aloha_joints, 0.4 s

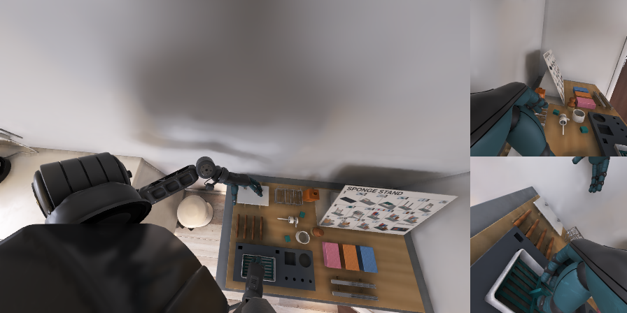R joints -47 43 -38 123 -53 -34 43, 156 -158 64, 27 -19 -95, 74 66 8, 20, tips 15 29 124, 24 64 125, 6 64 125, -10 40 66. L joints -34 15 -3 128 62 -56 -13, 297 87 211, -15 -67 -73, -92 36 -15, 96, tips 15 12 123, 21 -106 124, 4 -106 125, -13 -107 122. Torso joints 707. Base. Camera 197 45 887, 25 30 -92, 77 -64 0
[-0.600, 0.264, -0.057, 2.239, 1.079, -0.974, -0.235, 1.00, 0.015, 0.012, 0.123, 0.021, -0.106, 0.124, 0.004, -0.106, 0.125, -0.013, -0.107, 0.122, -0.812, 0.747, -0.667, 2.143, -0.927, -0.599, 0.754, 0.21, 0.015, 0.029, 0.124, 0.024, 0.064, 0.125, 0.006, 0.064, 0.125, -0.010, 0.040, 0.066, 0.707, 0.000, 0.000, 0.000]

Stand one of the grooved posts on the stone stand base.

[-0.600, 0.264, -0.057, 2.242, 1.077, -0.976, -0.231, 1.00, 0.015, 0.012, 0.123, 0.021, -0.106, 0.124, 0.004, -0.106, 0.125, -0.013, -0.107, 0.122, -0.855, 0.864, -0.541, 2.185, -1.069, -0.420, 0.949, 0.27, 0.015, 0.026, 0.124, 0.024, 0.067, 0.125, 0.006, 0.067, 0.125, -0.010, 0.041, 0.065, 0.705, 0.000, 0.000, 0.000]
